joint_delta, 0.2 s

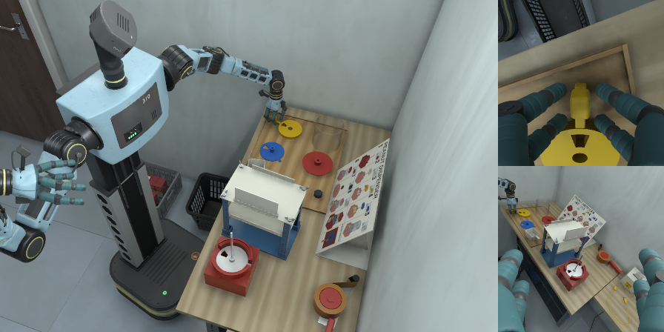R joints 15 56 69 124 -46 111 -112, 247 -331 623, 51 75 -41, 85 -41 33, 112, tips 19 -66 131, 19 66 131, -19 66 131, -19 -66 131. L joints -24 55 17 60 69 -64 -133, 246 651 28, 5 -1 -100, 7 100 -1, 28, tips 19 22 131, 19 -22 131, -19 -22 131, -19 23 131. Torso joints 903. Base. Camera 938 -624 1480, -34 52 -78, 83 56 2

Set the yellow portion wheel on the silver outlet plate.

Rt500500500r500500500 L513496489488496506496499t500501500m500500500r500500500 B500500500
